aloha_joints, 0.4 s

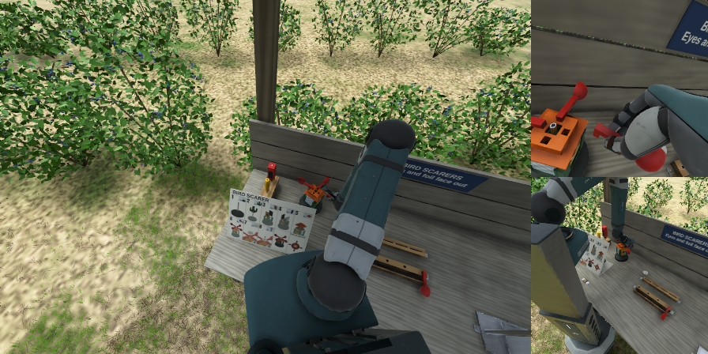R joints 38 58 124 -43 36, 455 -270 197, 35 18 -92, 40 -92 -2, 7, tips 16 34 124, 21 56 126, 4 56 125. Torso joints 907. Base. Camera 13 160 1051, 59 -11 -80, -17 -98 0
[0.666, 1.007, 2.158, -0.751, 0.634, 0.08, 0.016, 0.034, 0.124, 0.021, 0.056, 0.126, 0.004, 0.056, 0.125, 0.907, 0.000, 0.000, 0.000]

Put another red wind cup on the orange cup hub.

[0.564, 1.039, 2.077, -0.693, 0.630, 0.00, 0.018, 0.047, 0.120, 0.021, 0.046, 0.123, 0.005, 0.052, 0.123, 0.907, 0.000, 0.000, 0.000]
